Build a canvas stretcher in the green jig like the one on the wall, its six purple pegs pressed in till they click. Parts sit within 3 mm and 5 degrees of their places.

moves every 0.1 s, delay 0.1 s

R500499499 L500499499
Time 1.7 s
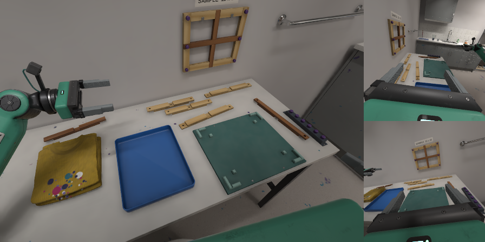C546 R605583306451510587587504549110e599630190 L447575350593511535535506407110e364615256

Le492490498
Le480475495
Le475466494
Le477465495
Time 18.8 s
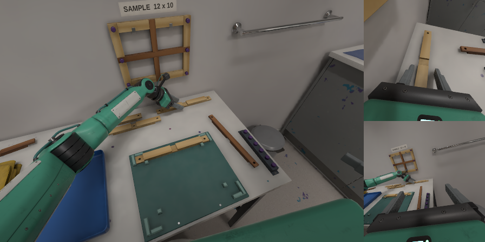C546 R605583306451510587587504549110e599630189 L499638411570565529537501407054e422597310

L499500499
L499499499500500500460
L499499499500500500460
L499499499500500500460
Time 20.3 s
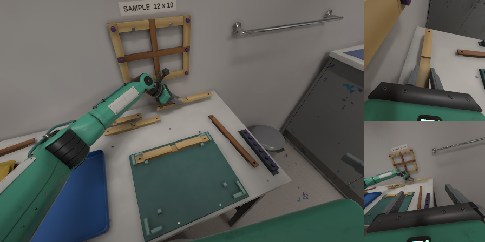C546 R605583306451510587587504549110e599630189 L499631411570566529537501407029e420594311

L500481499
L499490499
L499495499
hold
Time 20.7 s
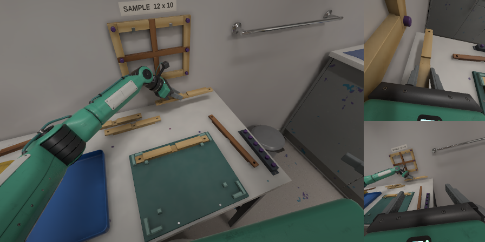C546 R605583306451510587587504549110e599630189 L499625411570566529537501407029e418591312

hold
B500501500
B497507500
B493519500
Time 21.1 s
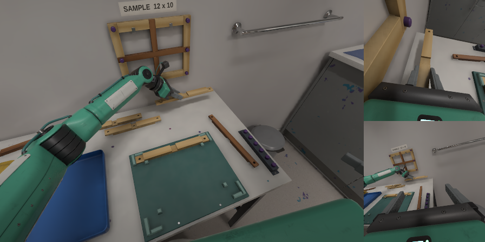C546 R605583306451510587587504549110e599630189 L499624411570566529537501407029e418591312

B488532500
B484543500
B482551500
B480555500
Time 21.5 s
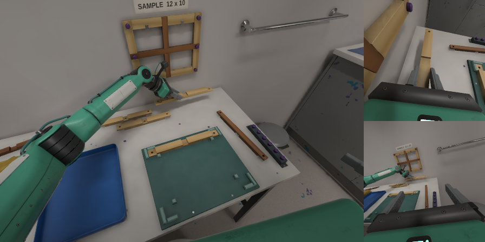C546 R604583306451510587587504549110e601630190 L498624411570566529537501407029e420591313

B480556500
B481553500
B483547500
B486539500
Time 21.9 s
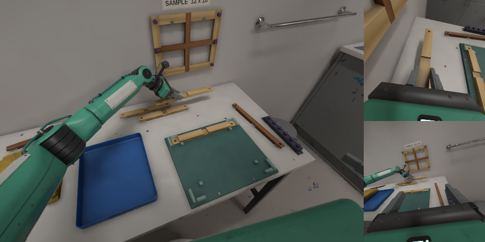C546 R605583306451510587587504549110e602630191 L499624412570565529537501407029e421591314

B490527500
B495514500
hold
hold
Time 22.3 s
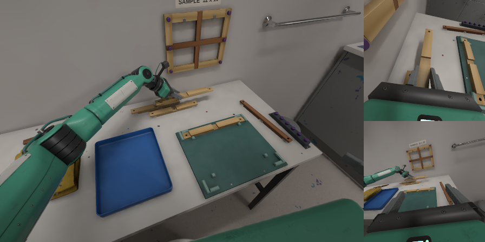C546 R605582307451510587587504549110e600630190 L499624412570565529537501407029e420591313

hold
hold
hold
hold
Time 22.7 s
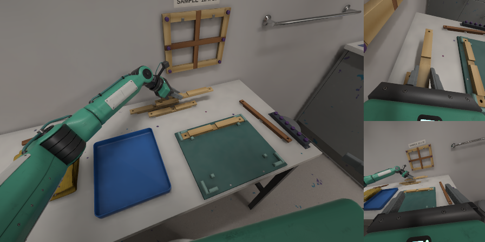C546 R605583306451510587587504549110e599630189 L499624411570566529537501407029e418591312

hold
L500498499
L499493499
L499486498
